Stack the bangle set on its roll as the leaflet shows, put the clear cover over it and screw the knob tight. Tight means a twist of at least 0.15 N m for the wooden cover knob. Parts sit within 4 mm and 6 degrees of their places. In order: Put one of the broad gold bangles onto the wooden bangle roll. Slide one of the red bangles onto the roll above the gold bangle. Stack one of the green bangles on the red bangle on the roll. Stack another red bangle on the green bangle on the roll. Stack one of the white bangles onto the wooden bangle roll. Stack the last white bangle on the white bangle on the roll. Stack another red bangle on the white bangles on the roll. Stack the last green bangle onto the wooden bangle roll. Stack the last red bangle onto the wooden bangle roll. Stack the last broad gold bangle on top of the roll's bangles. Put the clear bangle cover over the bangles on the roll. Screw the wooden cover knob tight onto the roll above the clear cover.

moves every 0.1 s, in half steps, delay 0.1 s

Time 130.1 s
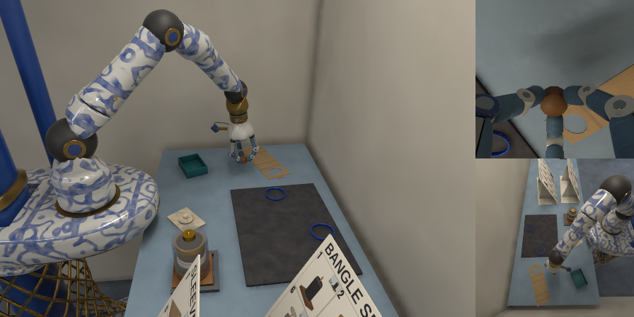C529 R499646513510599508567487573022t500480646i516509646m483510646e452531462

R489426472518486470500
R487426459511482471500
R483428448505476472500
R479438429494472481500
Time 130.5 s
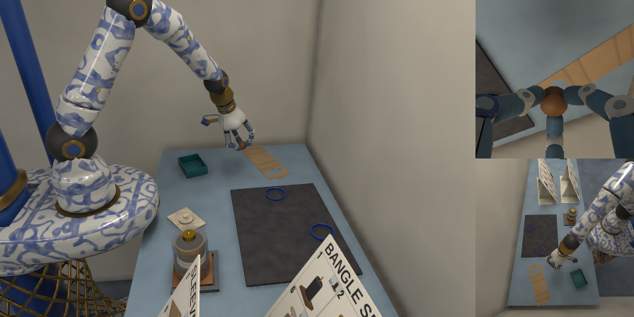C529 R498630507530593523553464576022t500480646i516509646m483510646e437516451

R476450411483470486500
R474470400479470491500
R471486397477470492500
R472494396477470495500
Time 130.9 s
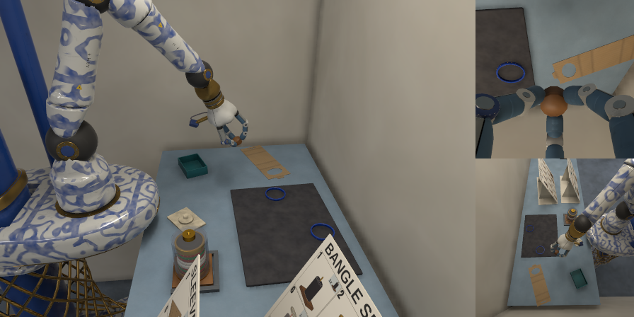C529 R493619490536590523531465588022t500480646i516509646m483510646e423508438

R472498396474470498500
R474498400473470506500
R476498408474470510500
R477498410474472515500
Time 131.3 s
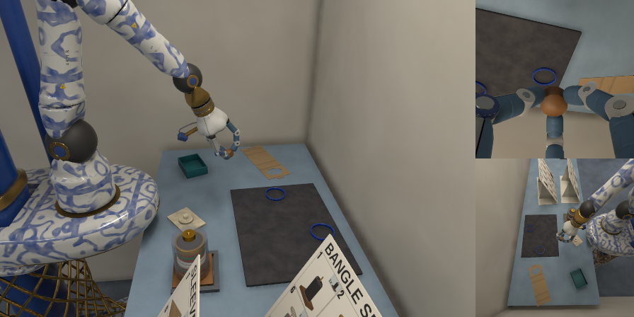C529 R487619468534593515509481598022t500480646i516509646m483510646e412505433

R477498410476472518500
R476498408478472519500
R476498406481470520500
R475496402485468518500
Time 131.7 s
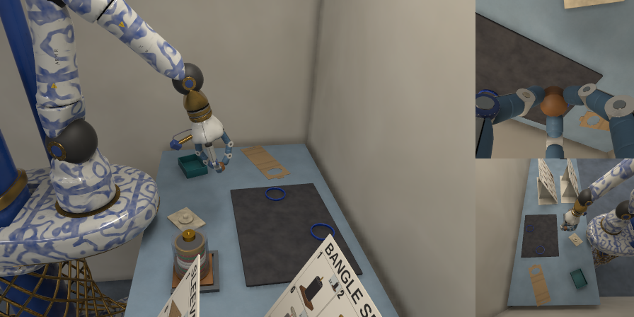C529 R481618446520598505487498599022t500480646i516509646m483510646e407505432

R474496395487466518500
R472498392489468517500
R471500390492472518500
R471500386494476515500
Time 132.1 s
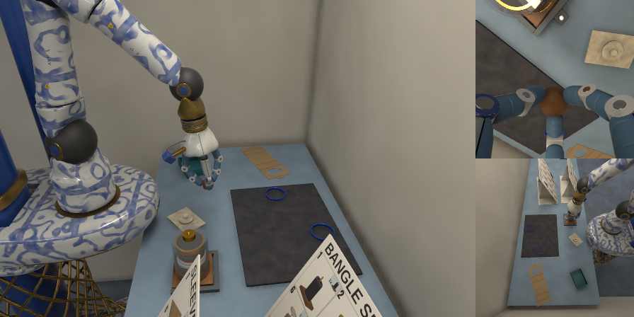C529 R476618428509600501466502594022t500480646i516509646m483510646e407505430

R471504386497482511500
R475518404499490507500
R481534428498494505500
R489538460
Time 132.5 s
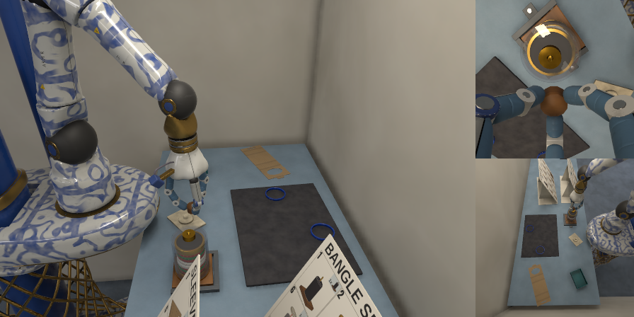C529 R470619406502600501453500588022t500480646i516509646m483510646e410505426

R497532486
R499518498
hold
hold
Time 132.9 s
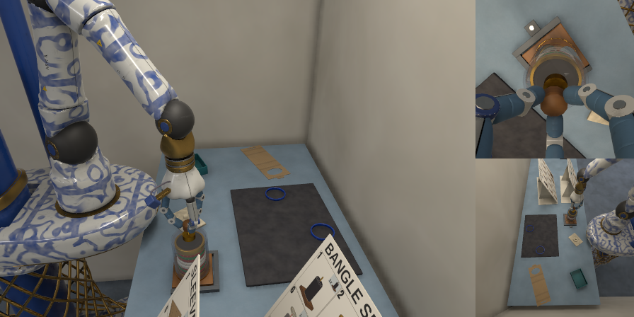C529 R468626401500600500452500588022t500480646i516509646m483510646e415506422

hold
R500502500
R497504499
R496506500
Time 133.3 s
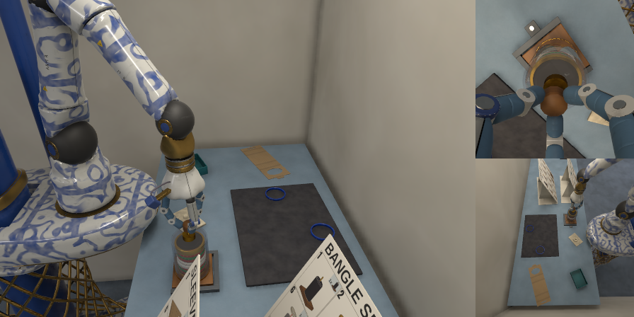C529 R468626401500600500452500588022t500480646i516509646m483510646e415506422

R497506499i490495495m509494496
R500504500
hold
hold
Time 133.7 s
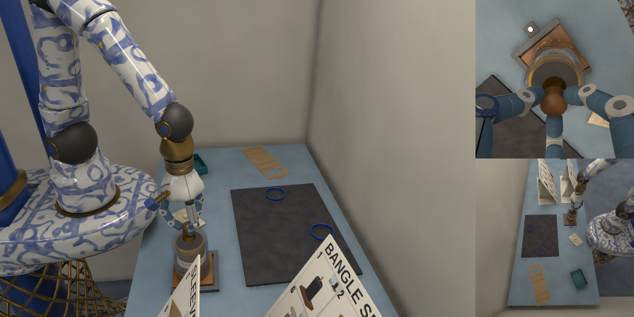C529 R468627401500600500452500588022t500480646i515509646m483509646e415506422

R500500500
R500502500
R500506500
R500508500
R500508500
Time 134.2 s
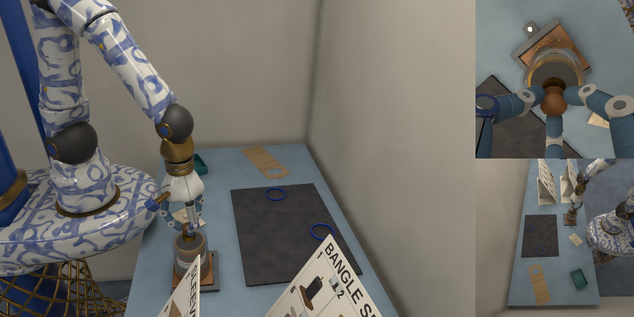C529 R468628401500600500452500588022t500480646i516509646m483509646e416506421

R500506500
hold
hold
R500502500502544499500
R500502500502588499500
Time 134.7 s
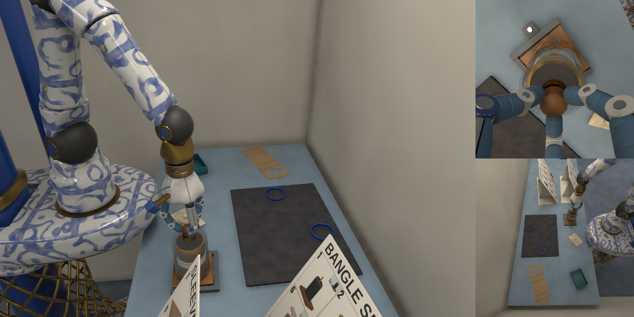C529 R468629400500600500455500589022t500480646i516509646m483509646e417507421

R501502502502608499500
R500502500502610499500
R500502500502610499500
R500502500503610501500
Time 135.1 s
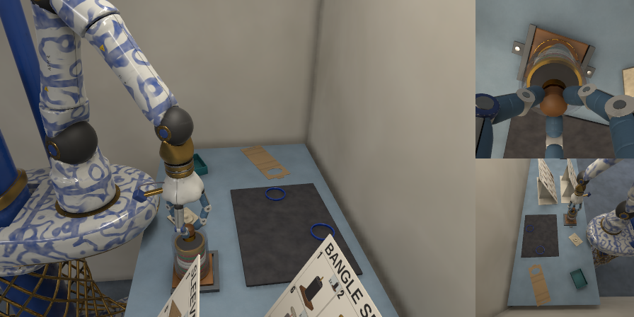C529 R468629401501600500520500598022t500480646i516509646m483510646e417507422

R500502500503610501500
R500502500500610500500
R500502500500612500500
R500502500502610499500
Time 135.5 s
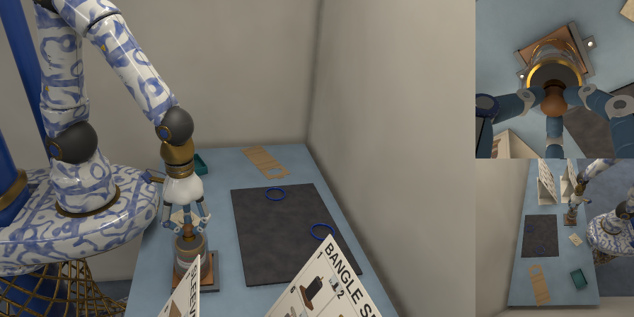C529 R468629401500600500584500554022t500480646i516509646m483510646e417507423

R499502498502610499500
R497502499502608499500
R498502501502610499500
R498502501502610499500
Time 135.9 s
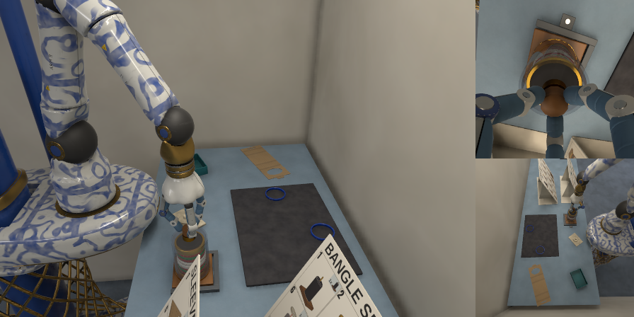C529 R468629401501600500595499470022t500481646i516509646m483510646e418507424

R498502501503612501500
R498502501503612501500
R498502501502610499500
R498502501500610500500
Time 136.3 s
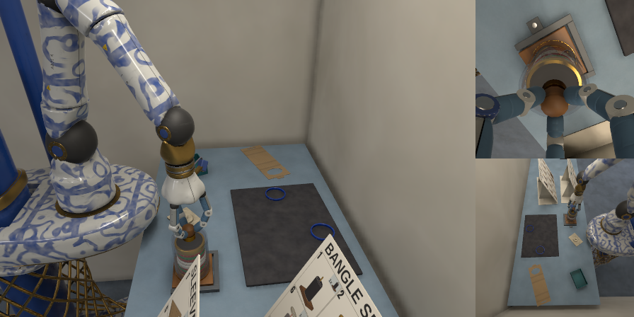C529 R468629401500600500553500415022t500481646i516509646m483510646e418507424

R498502501502610499500
R498502501502610499500
R498502501502610499500
R498502501502610499500
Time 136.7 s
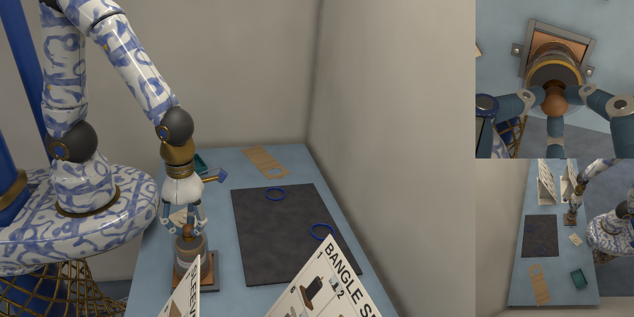C529 R468629400501600500468500405022t500481646i516509646m484510646e419507425

R498502501502610499500
R498502501500610500500
R498502501500610500500
R498502501502610499500
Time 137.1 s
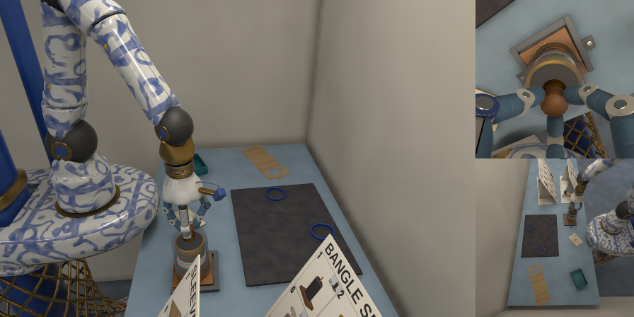C529 R468629400501600500414500448022t500480646i516509646m484510646e419507426

R498502501502610499500
R500502500502604499500
R500502500500580500500
R498502501501556502500e516504525
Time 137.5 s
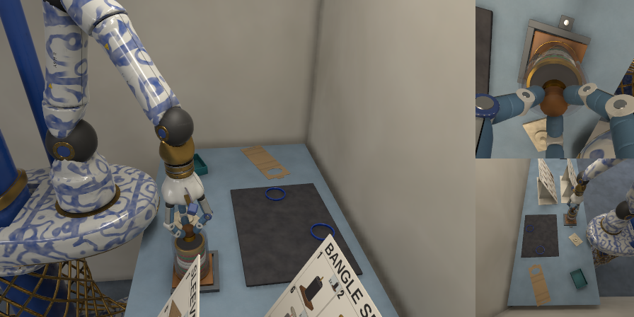C529 R468629400501600500405501530022t500480646i516509646m484510646e420507428

R498502501501540502500e525506546
R500502500500536500500e529510557
R500500500499536498500
R499500498498536501500t500506498i493497497m507496497
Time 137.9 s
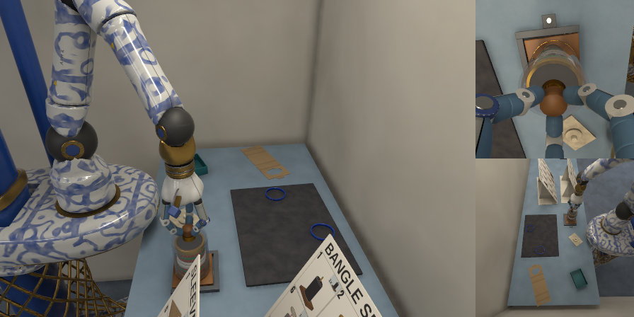C529 R468629401500600501418500557022t500480646i516509646m483509646e424508437

R499500498498522501500t500502499i498499499m502498499e523512542
R500500500500508500500t500499500i501500500m500500499
Rt500499500i501500500m499500500
Rt500498500i501501500m499501500
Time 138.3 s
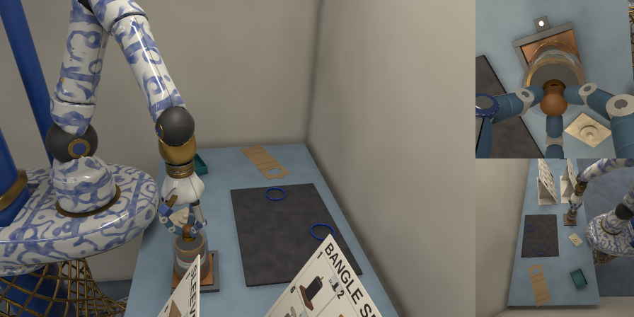C529 R468629401500600500426500567024t500479646i517509646m482510646e427510442

Ri502501500m499501500
hold
hold
R500500500500494500500t500498500i503502500m497502500
R500500500498456501500t500497500i504503500e506504511
